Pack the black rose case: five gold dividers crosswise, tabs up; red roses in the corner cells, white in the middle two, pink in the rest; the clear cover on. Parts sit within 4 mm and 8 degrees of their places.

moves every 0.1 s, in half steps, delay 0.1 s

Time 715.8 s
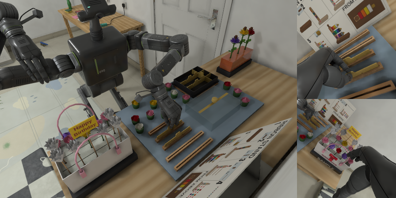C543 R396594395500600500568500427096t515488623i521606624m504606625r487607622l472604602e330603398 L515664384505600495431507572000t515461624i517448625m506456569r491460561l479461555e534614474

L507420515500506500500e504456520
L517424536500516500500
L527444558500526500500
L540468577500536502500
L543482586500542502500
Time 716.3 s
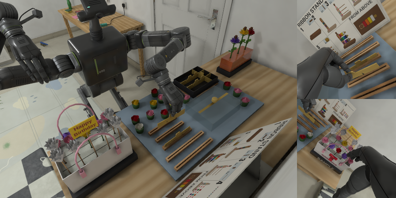C543 R396594395500600500568500427096t515488623i521606624m504606625r487607622l472604602e330603398 L519648391504600494440507580000t515461624i517448625m506456567r490459559l479460554e541607488

L547494590500544500500
L543498590500542500500e541522616
L543500590500542500500e531524613
L543498590500544502500e521520612
L545500590502544500500e513524605
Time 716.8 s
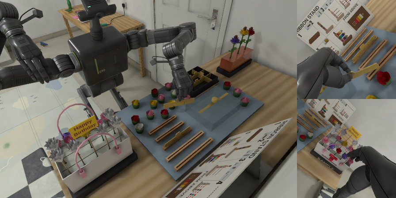C543 R396594396500600500568500427096t515488623i521606624m504606625r487607622l472604602e330603398 L529647411502600493469507595000t515461624i517448625m506456567r490459559l479460554e550612510

L547496590500544500500
L545498590500544500500
L545498590500544500500
L543498590502544500500
L545498590502542500500
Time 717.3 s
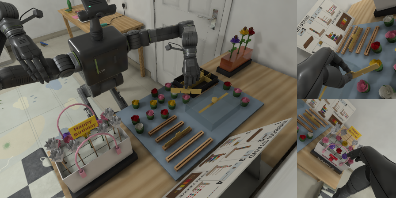C543 R396594396500600500568500427096t515488623i521606624m504606625r487607622l472604602e330603398 L541647434499600493509507599000t515461624i517448625m506456567r490459559l479460554e551620539

L545498590500544500500
L545500588500544500500
L543498588500544500500
L543498588502544500500
L543498586500544500500
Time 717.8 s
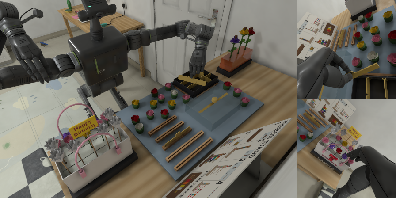C543 R396593396500600500568500427096t515488623i521606624m504606625r487607622l472604602e330603398 L552647456496600493544508589000t515461624i517448625m506456567r490459559l479460554e548623551

L541502584500542500500
L536508573502536500500e495496516
L529514561502530498500
L519518538502520498500
L510520521502512500500
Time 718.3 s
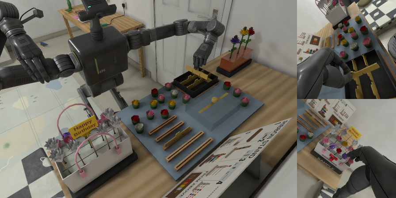C543 R396593396500600500568500427096t515488623i521606624m504606625r487607622l472604602e330603398 L561649474495600495569508572000t515461624i517448625m506456567r490459559l479460554e547623555

L503514508
hold
L500498500500500498500
hold
hold
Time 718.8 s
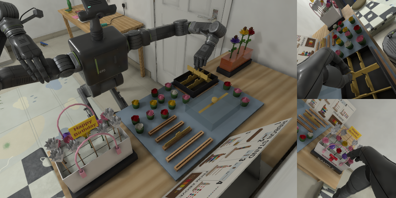C543 R396593396500600500568500427096t515488623i521606624m504606625r487607622l472604602e330603398 L562652476494600496572507569000t515461624i517448625m506456567r490459559l479460554e546624555

L496510498500498500500i500504499r500499499
L494520496500496502500
L494530496
L496532498
L498536500
